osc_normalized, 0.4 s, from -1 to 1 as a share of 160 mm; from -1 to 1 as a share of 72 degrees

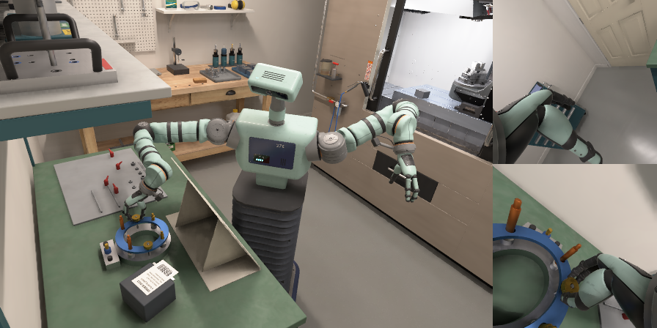R 452 -427 79, 1 2 -100, 40 -91 -1, 22, tips 13 22 104, 20 57 105, 5 57 105. L 330 448 304, 0 0 -100, -91 -42 0, 81, tips 13 10 103, 18 -89 104, 3 -90 105. Base. Camera 1303 158 882, -85 -18 -50, -24 97 5

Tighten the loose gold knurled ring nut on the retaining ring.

[-0.001, -0.003, 0.007, 0.000, -0.001, -0.151, 0.83, 0.000, 0.000, 0.000, 0.000, 0.000, 0.000, 0.000, 0.000, 0.000, 0.000, 0.000, 0.000, 0.000, 0.000, 0.000, -1.00, 0.000, 0.000, 0.000, 0.000, 0.000, 0.000, 0.000, 0.000, 0.000, 0.000, 0.000, 0.000]
